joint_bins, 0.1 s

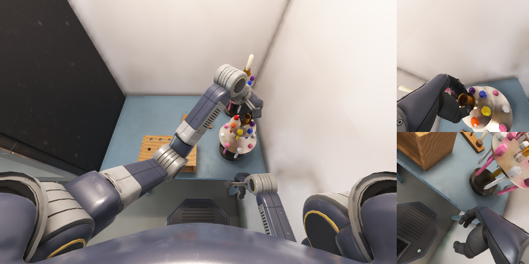R joints -4 -34 1 116 0 -70 4, 213 -191 63, -42 1 -91, 91 0 -42, 41, tips 15 19 124, 24 75 126, 7 74 125, -10 40 66, -22 39 60. L joints -35 48 -10 76 19 -88 -15, 451 -193 317, 0 1 -100, -42 91 0, 25, tips 15 -28 124, 24 -68 125, 6 -68 126, -9 -40 58, -21 -39 53. Torso joints 699. Base. Head 0 59. Camera 100 -1 785, 52 0 -86, 0 -100 0

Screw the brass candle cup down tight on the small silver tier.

128 128 128 128 128 128 128 108 128 128 128 128 128 128 128 128 128 128 128 128 128 128 128 133 140 128 105 154 120 83 28 128 128 128 128 128 128 128 128 128 127 127 127 128 127 127 128 128 128 128 128 128
